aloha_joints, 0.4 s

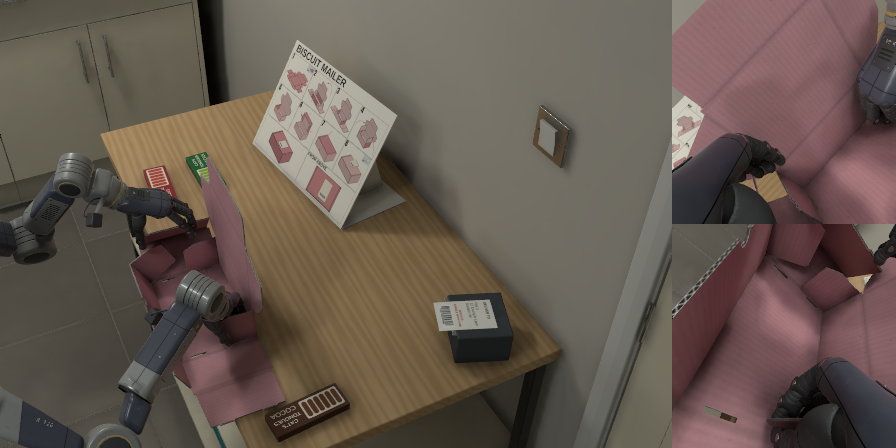R joints 25 63 -55 74 63 -82 -45, 587 -100 836, 18 -18 -97, 28 95 -13, 6, tips 13 40 124, 20 53 121, 4 70 123, -12 73 122, -28 74 109. L joints 21 54 -38 106 26 -97 18, 547 115 951, 21 -1 -98, -94 27 -20, 90, tips 15 6 124, 21 -100 126, 4 -99 125, -12 -100 122, -28 -98 105. Torso joints 460. Base. Camera 299 -1198 2092, 33 68 -65, 90 -44 0
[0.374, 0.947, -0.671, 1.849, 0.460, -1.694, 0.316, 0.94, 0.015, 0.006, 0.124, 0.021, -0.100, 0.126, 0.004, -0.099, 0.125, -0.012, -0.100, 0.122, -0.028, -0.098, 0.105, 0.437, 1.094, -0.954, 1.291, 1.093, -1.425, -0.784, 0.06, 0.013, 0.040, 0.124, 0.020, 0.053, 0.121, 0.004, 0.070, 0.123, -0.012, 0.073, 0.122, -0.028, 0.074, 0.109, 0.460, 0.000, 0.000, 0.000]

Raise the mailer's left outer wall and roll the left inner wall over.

[0.381, 0.986, -0.636, 1.745, 0.583, -1.641, 0.175, 0.94, 0.015, 0.006, 0.124, 0.021, -0.100, 0.126, 0.004, -0.099, 0.125, -0.013, -0.100, 0.122, -0.028, -0.099, 0.104, 0.440, 1.075, -0.964, 1.268, 1.089, -1.414, -0.806, 0.00, 0.015, 0.045, 0.123, 0.020, 0.045, 0.118, 0.004, 0.071, 0.124, -0.012, 0.073, 0.122, -0.028, 0.075, 0.110, 0.459, 0.000, 0.000, -0.001]
